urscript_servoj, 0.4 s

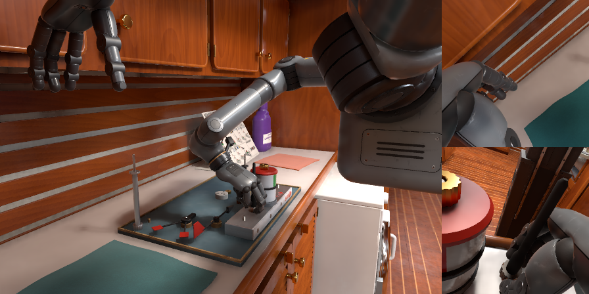R joints 83 46 -97 103 126 -85 -95, 383 -121 63, -12 -29 -95, -96 28 4, 25, tips 16 26 123, 25 68 124, 6 68 123, -13 40 60. L joints 60 139 -39 141 114 -53 35, 430 336 395, 0 0 -100, -100 0 0, 96, tips 17 13 122, 29 -106 123, 6 -107 125, -18 -107 121. Torso joints 764. Base. Camera 48 630 390, 49 -85 -20, -87 -50 -1
servoj([1.4488, 0.8053, -1.6990, 1.8016, 2.1924, -1.4751, -1.6667]) # right
rq_move(188) # right
set_thumb([0.016, 0.026, 0.123]) # right
set_index([0.025, 0.068, 0.124]) # right
set_middle([0.006, 0.068, 0.123]) # right
set_ring([-0.013, 0.040, 0.060]) # right
servoj([1.0552, 2.4199, -0.6774, 2.4665, 1.9904, -0.9260, 0.6096]) # left
rq_move(0) # left
set_thumb([0.017, 0.013, 0.122]) # left
set_index([0.029, -0.106, 0.123]) # left
set_middle([0.006, -0.107, 0.125]) # left
set_ring([-0.018, -0.107, 0.121]) # left
set_torso([0.764])
set_base([0.000, 0.000, 0.0000])

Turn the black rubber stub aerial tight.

servoj([1.5444, 0.6312, -1.7974, 1.9758, 1.8771, -1.6839, -2.0702]) # right
rq_move(187) # right
set_thumb([0.016, 0.025, 0.123]) # right
set_index([0.025, 0.067, 0.124]) # right
set_middle([0.006, 0.067, 0.124]) # right
servoj([1.0574, 2.4181, -0.6757, 2.4610, 1.9950, -0.9307, 0.6055]) # left
set_torso([0.763])
set_base([0.000, 0.000, 0.0002])
